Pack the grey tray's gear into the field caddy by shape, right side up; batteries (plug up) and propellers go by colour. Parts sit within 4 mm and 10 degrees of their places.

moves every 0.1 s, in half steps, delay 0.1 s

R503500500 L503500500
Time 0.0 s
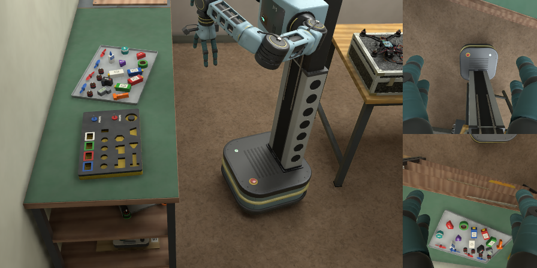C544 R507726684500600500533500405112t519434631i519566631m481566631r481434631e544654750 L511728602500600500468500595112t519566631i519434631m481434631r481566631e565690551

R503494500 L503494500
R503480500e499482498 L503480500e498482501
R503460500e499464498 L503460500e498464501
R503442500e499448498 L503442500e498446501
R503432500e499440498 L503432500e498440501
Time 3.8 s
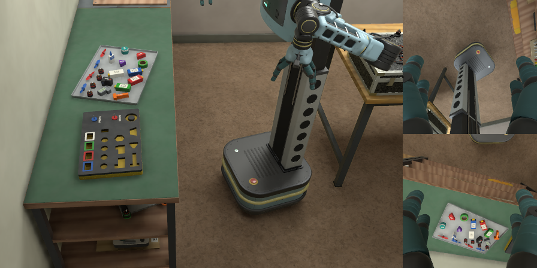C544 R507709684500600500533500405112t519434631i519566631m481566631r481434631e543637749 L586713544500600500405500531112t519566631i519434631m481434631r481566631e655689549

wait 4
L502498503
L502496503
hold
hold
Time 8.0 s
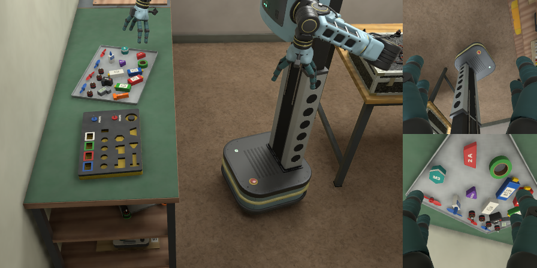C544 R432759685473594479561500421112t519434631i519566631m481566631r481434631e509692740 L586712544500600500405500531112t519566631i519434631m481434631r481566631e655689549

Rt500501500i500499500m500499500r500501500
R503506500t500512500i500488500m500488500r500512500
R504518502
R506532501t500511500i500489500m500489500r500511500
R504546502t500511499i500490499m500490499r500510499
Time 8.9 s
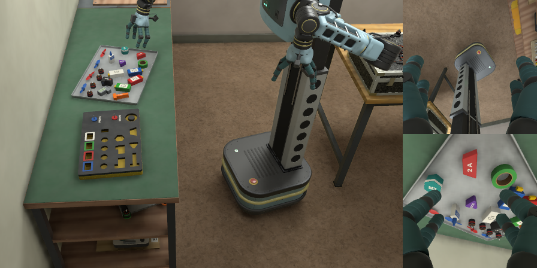C544 R433768685473594479561500421069t519458631i519544631m481544631r481456631e508695739 L586712544500600500405500531112t519566631i519434631m481434631r481566631e655689549

R503552500t500512500i500489500m500489500r500511500
R503542500t500511500i500488500m500488500r500512500
R501528502t500505500i500489500m500489500r500511500
Rt500504500i500495500m500495500r500505500
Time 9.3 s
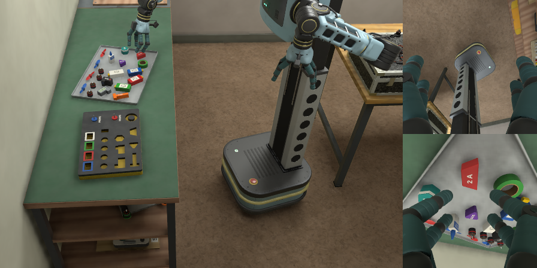C544 R433776685473594479561500421042t519473631i519531632m481531632r481469632e508699737 L586712544500600500405500531112t519566631i519434631m481434631r481566631e655689549

Ri500498499m500498499r500502499
Rt500506499i500493498m500493498r500507498
Rt500501500i500498500m500498500r500502500
Ri500499500m500499500r500501500
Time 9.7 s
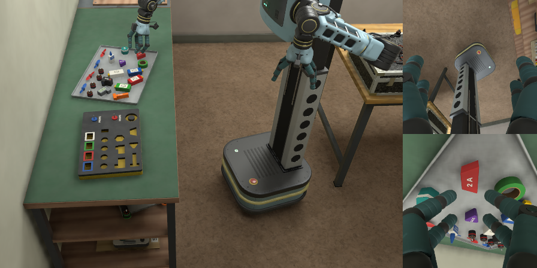C544 R433778685473594479561500421031t519477631i519525630m481525630r481475630e508700736 L586712544500600500405500531112t519566631i519434631m481434631r481566631e655689549

hold
Rt500499500
hold
R504498502
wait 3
R502500503
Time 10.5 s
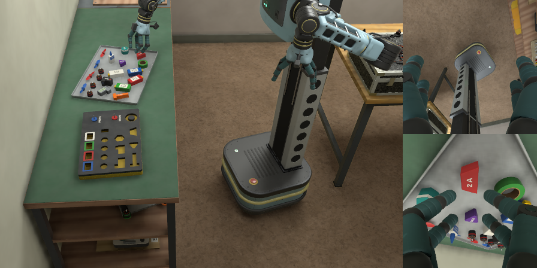C544 R433778685473594479561500421033t519475631i519525631m481525631r481475631e508700736 L586712544500600500405500531112t519566631i519434631m481434631r481566631e655689549

R502516503
R502530503
R503540500
R503538500
R503526500
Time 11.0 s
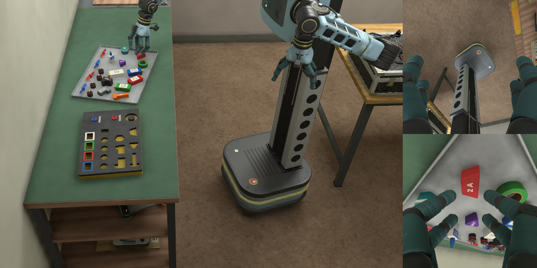C544 R433781685473594479561500421033t519475631i519525631m481525631r481475631e508701735 L586712544500600500405500531112t519566631i519434631m481434631r481566631e655689549

hold
hold
hold
R501500502
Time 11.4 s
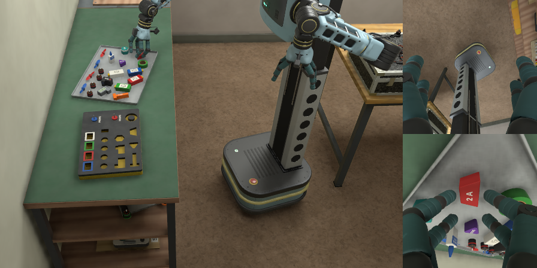C544 R433784685473594479561500421033t519475631i519525631m481525631r481475631e508703734 L586712544500600500405500531112t519566631i519434631m481434631r481566631e655689549

hold
Rt500506500i500495500m500495500r500505500
R501500502t500512500i500489500m500489500r500511500
R501502502t500512500i500489500m500489500r500511500
Rt500505500i500490500m500490500r500510500
Rt500502498i500496498m500499499r500501499
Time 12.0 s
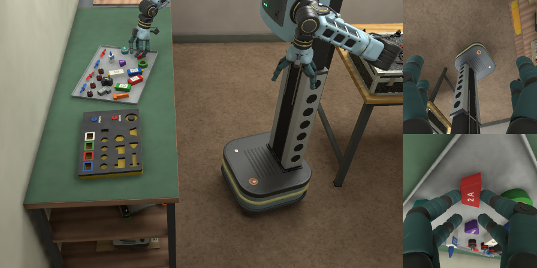C544 R433785685473594479561500421020t519483632i519520632m481517631r481483631e508703734 L586712544500600500405500531112t519566631i519434631m481434631r481566631e655689549

Rt500506497i500491496m500496498r500504498
R501500502t500509496i500487494m500493496r500507496
R501488502
R502472503t500510497i500485495m500494497r500506497
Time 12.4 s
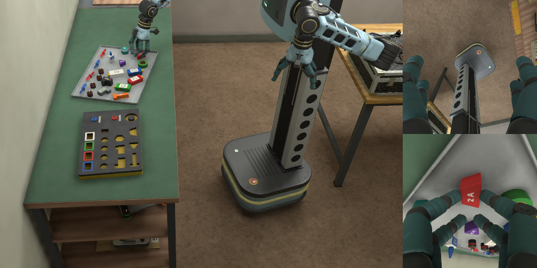C544 R433785685473594479561500421020t519483631i519519631m481513630r481487630e508703734 L586713543500600500405500531112t519566631i519434631m481434631r481566631e655689549

R501454502
R503440500
R503440500
R503446500
